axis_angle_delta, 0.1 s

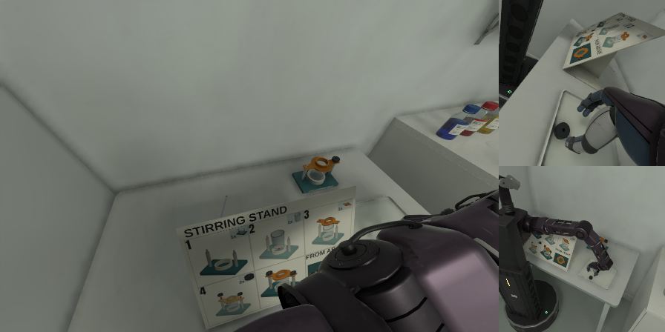R 44 -541 70, 0 0 -100, 59 81 0, 44, tips 12 11 104, 20 68 105, 5 68 105, -8 34 55, -18 33 50. Base. Head -30 46. Camera 119 -44 591, 60 -35 -72, -50 -87 0

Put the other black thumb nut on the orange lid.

position: 0.0 0.0 -0.7; gripper: 4.4; thumb: 0.1 -0.1 0.0; index: 0.0 0.0 0.0; middle: 0.0 0.0 0.0; ring: 0.0 0.0 -0.1; little: 0.0 0.0 0.0
base: 0.0 0.0 0.0
